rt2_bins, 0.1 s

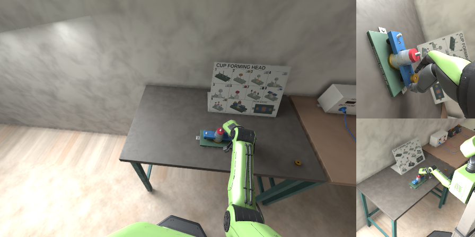R 613 -146 69, 26 -37 -89, 82 58 0, 23, tips 15 20 124, 15 73 125, 7 44 74, -10 40 66. Base. Camera 123 18 752, 60 15 -78, 25 -97 0

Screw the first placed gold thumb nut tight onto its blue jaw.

0 128 128 128 128 128 128 212 128 129 128 128 127 128 128 128 128 128 128 128 128 128 128
